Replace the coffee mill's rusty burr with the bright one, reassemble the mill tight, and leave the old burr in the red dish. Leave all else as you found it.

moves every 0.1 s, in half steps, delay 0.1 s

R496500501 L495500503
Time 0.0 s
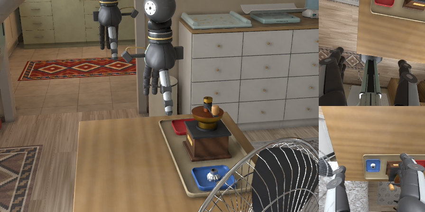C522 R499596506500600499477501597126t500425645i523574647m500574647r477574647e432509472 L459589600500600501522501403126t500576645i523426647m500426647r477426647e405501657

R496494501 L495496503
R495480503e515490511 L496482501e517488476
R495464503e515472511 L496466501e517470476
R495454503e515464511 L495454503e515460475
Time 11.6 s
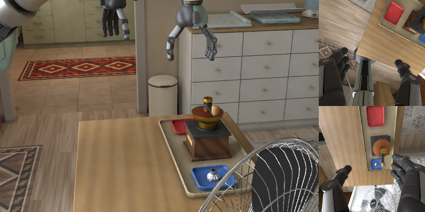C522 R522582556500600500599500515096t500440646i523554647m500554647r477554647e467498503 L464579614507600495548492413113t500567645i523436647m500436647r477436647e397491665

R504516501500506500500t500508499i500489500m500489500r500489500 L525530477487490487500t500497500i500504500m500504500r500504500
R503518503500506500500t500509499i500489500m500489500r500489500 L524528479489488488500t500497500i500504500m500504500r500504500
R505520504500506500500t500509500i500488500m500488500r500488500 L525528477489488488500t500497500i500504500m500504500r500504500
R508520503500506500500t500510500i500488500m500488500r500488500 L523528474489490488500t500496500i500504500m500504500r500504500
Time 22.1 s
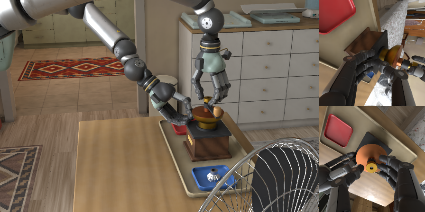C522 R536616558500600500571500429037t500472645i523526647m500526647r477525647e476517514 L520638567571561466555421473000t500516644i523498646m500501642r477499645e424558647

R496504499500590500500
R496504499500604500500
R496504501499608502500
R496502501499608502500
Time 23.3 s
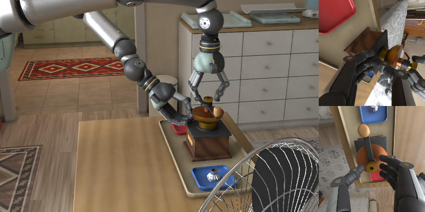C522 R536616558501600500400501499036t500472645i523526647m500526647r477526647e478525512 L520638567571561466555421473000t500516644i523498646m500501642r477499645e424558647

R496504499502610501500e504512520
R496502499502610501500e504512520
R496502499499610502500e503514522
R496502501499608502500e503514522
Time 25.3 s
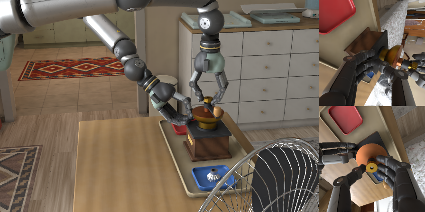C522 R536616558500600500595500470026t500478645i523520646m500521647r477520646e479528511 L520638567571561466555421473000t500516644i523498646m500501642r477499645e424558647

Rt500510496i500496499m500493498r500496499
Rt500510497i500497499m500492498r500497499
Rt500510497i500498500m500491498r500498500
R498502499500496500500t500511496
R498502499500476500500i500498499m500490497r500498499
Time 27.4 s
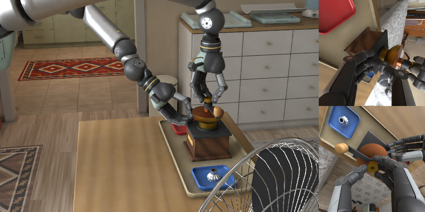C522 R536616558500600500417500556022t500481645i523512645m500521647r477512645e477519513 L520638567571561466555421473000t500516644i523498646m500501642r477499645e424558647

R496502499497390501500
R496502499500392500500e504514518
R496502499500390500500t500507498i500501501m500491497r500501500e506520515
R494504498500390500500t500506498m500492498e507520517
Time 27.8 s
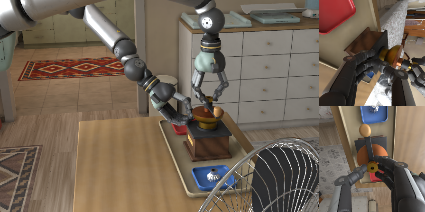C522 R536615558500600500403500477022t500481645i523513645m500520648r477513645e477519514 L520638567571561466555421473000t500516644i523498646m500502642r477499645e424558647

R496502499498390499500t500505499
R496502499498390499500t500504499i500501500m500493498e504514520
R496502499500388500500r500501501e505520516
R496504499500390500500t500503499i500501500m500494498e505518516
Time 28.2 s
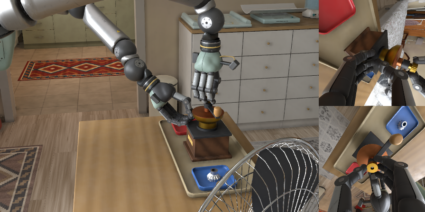C522 R536615558500600500451500413022t500480645i523514646m500520648r477514645e477519514 L520638567571561466555421473000t500516644i523498646m500502642r477499645e424558647

R496502499500392500500e505518516
R496502499500392500500r500501500
R496502499500392500500i500501500
R498502499498406499500
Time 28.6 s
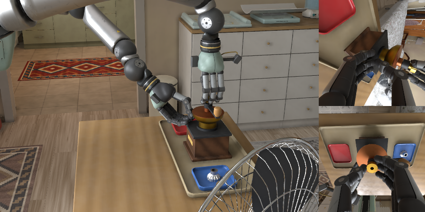C522 R536615558500600500531500405022t500480645i523514646m500520647r477515646e477519513 L520638567571561466555421473000t500516644i523498646m500502642r477499645e424558647

R498502499498430499500
R496502499500458500500t500502500m500498500
Rt500499500m500501500
R498502499500498500500
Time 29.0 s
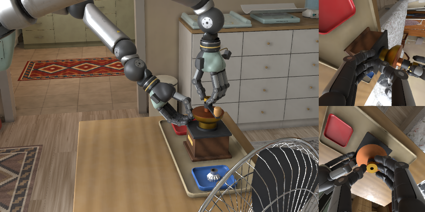C522 R536615558500600500576500435023t500479645i523515646m500519647r477516646e476516515 L520638567571561466555421473000t500516644i523498646m500502642r477499645e424558647

R498502499t500499500i500501500m500501500r500501500
Rt500499500i500502500m500502500r500502500
Rt500497500i500503500m500503500r500504500
Rt500493499i500508500m500506499r500508500
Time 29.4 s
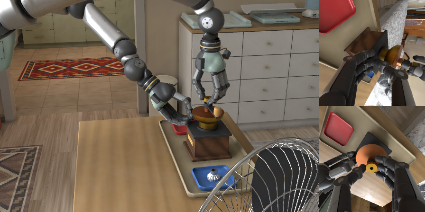C522 R536615558500600500576500435026t500477646i523516646m500521647r477517646e476515515 L520638567571561466555421473000t500516644i523498646m500502642r477499645e424558647

Ri500508500r500508500
Rt500497500i500507501
Rt500499500m500501500
hold
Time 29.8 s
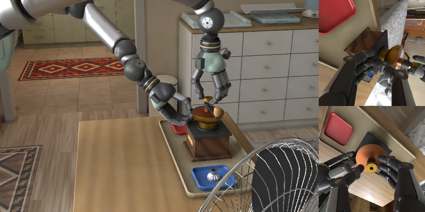C522 R536615558500600500576500435037t500472645i523525646m500526646r477525646e476515515 L520638567571561466555421473000t500516644i523498646m500502642r477499645e424558647

R496502501500504500500i500501500
R496502501500524500500
R496504499500552500500
R496504499500580500500
R496504499499600502500
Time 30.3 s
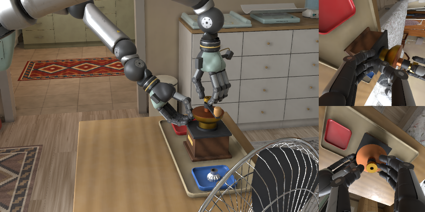C522 R536615558501600500563500422036t500472645i523526646m500526647r477525646e476517514 L520638567571561466555421473000t500516644i523498646m500502642r477499645e424558647

R496504501501606503500
R496504501500610500500
R494502498500612500500
R494502498500610500500
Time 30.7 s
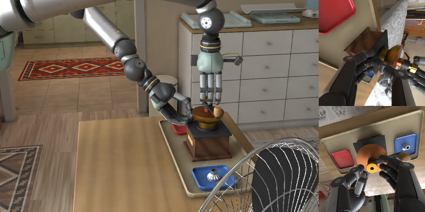C522 R536615558500600500489500401036t500472645i523526646m500526647r477525646e478522513 L520638567571561466555421473000t500516644i523498646m500502642r477499645e424558647

R496504499500610500500e506522521
R496504501500608500500
R495502503500610500500e503514522
R496504499499610502500e501510522
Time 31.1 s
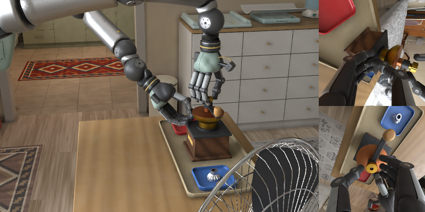C522 R536615558501600500419500441036t500472645i523526646m500526647r477525646e478525512 L520638567571561466555421473000t500516644i523498646m500502642r477499645e424558647

R497500501500608500500e503512522
R496502501500610500500e503512522
R494504498500610500500
R496502499500610500500e504516520
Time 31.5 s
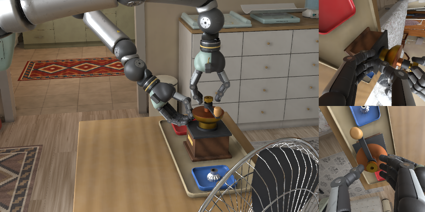C522 R536615558500600500402500520036t500472645i523526646m500526647r477525646e478525512 L520638567571561466555421473000t500516644i523498646m500502642r477499645e424558647

R496504499502608501500e503508522
R496500501502610501500e503508522
R494502500500610500500e504512520
R496502501500610500500e504514520
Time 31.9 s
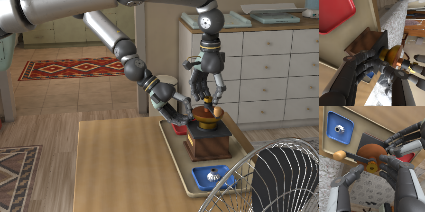C522 R536615558500600500448500586036t500472645i523526646m500526647r477525646e478525512 L520638567571561466555421473000t500516644i523498646m500502642r477499645e424558647

R496504499500610500500e504516520
R496504499500610500500e504514525
R496502499500612500500e503512522
R496502501502610501500e504512520
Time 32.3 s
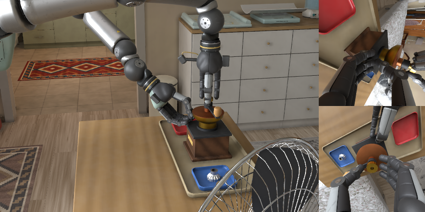C522 R536616558500600500528500596036t500472645i523526646m500526647r477525646e478525512 L520638567571561466555421473000t500516644i523498646m500502642r477499645e424558647

R496502501502610501500e504512520
R496502499500608500500e503510522
R496502501500610500500e503512522
R496502501500608500500t500502500i500499500m500499500
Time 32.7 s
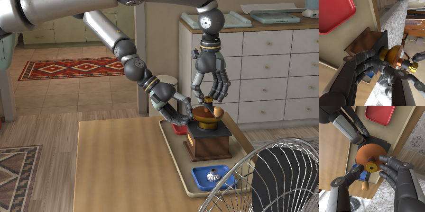C522 R536615558500600500590500544036t500472645i523526646m500526647r477525646e478524512 L520638567571561466555421473000t500516644i523498646m500502642r477499645e424558647

R494502498500594500500t500505500i500495500m500495500r500496500e505522516
R494504498500570500500t500505500
R496502501500542500500t500505500i500495500m500495500
Rt500504500m500496500r500496500
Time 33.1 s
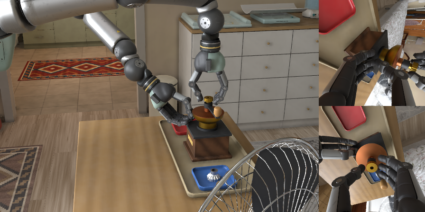C522 R536615558501600500597499476030t500475645i523522646m500523647r477523646e479526511 L520638567571561466555421473000t500516644i523498646m500502642r477499645e424558647

Rt500504499m500498500r500499500
R496502501500500500500t500508497i500497499m500496499r500497499
Rt500512496i500495499m500494498r500496499
Rt500512496m500493498r500496499
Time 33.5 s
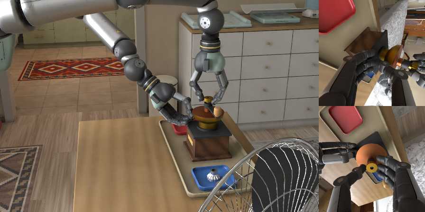C522 R536615558500600500595500470025t500478645i523519646m500521647r477520646e479527512 L520638567571561466555421473000t500516644i523498646m500502642r477499645e424558647

Rt500512496i500495499m500492498r500496499
R498502499500498500500m500491497r500496499
R498502499500476500500
R498502499500448500500m500490497
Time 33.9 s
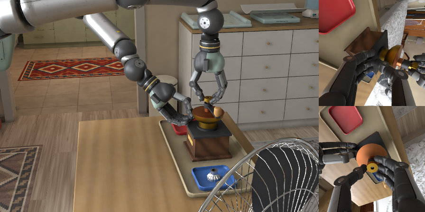C522 R536615558500600500596500471023t500480644i523514645m500521647r477516645e479527511 L520638567571561466555421473000t500516644i523498646m500502642r477499645e424558647

R500502500500420500500
R500502500500400500500e499490527
R499502502500392500500
R499500502500388500500
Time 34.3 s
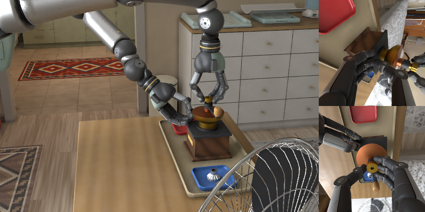C522 R536616557500600500597500524023t500480644i523513645m500521647r477514644e478524512 L520638567571561466555421473000t500516644i523498646m500502642r477499645e424558647

R499500502500390500500
R497502501500388500500
R497502501500388500500e503510522
R497500501500388500500e506518521
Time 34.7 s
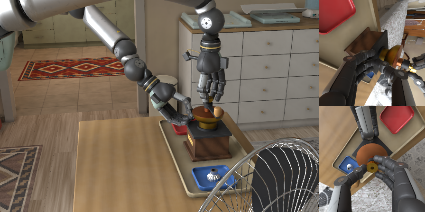C522 R536616557500600500547500588023t500480644i523513645m500521647r477514644e477520513 L520638567571561466555421473000t500516644i523498646m500502642r477499645e424558647

R497502503500388500500
R495502503498388499500e505516523
R495500503498390499500
R496502501499390502500e504516520
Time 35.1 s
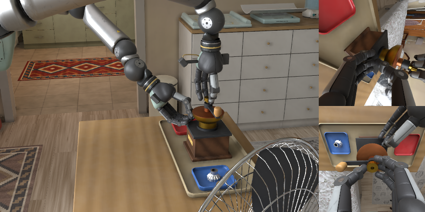C522 R536615557501600500466500594023t500480644i523513645m500521647r477514644e477519514 L520638567571561466555421473000t500516644i523498646m500502641r477499645e424558647

R496500501499392502500e506520521
R494502500500390500500
R494502500500388500500e504514518
R494500500498390499500e506520521
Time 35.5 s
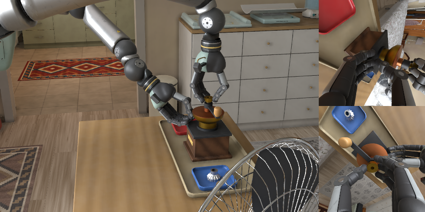C522 R536615558500600500408500538023t500480644i523513645m500521647r477514644e477519514 L520638567571561466555421473000t500516644i523498646m500502641r477499645e424558647

R494502498498392499500e505520516
R494502498500392500500
R494502498500390500500e504514518
R496500499500388500500e506520519
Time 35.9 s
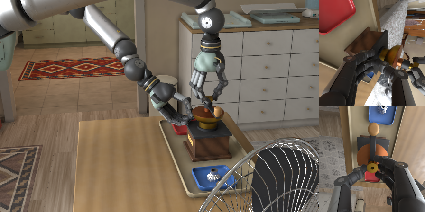C522 R536615558500600500409500459023t500480644i523513645m500521647r477514644e477519514 L520638567571561466555421473000t500516644i523498646m500502641r477499645e424558647

R497502497500390500500e506520519
R497502497498392499500e504514520
R497500497498390499500e502514518
R497502497500390500500e504516518
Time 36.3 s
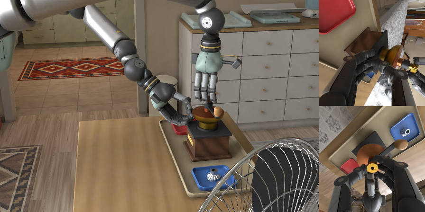C522 R536615558500600500469500405023t500480644i523513645m500521647r477514644e477519514 L520638567571561466555421473000t500516644i523498646m500502641r477499645e424558647

R497502497500390500500e504514518
R499500497500392500500
R499500497500408500500
R499500497500426500500t500509497m500491497
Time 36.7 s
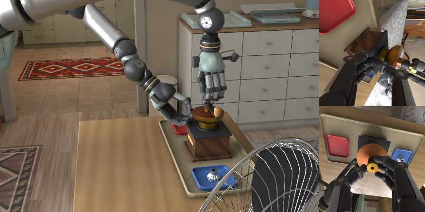C522 R536615558500600500549500413023t500480644i523513645m500521647r477514644e477518514 L520638567571561466555421473000t500516644i523498646m500502641r477499645e424558647

R501500498501458498500t500503499m500496499
Rt500499500m500501500
R499502497500498500500i500501500r500501500
R498502499i500502500m500501500r500502500
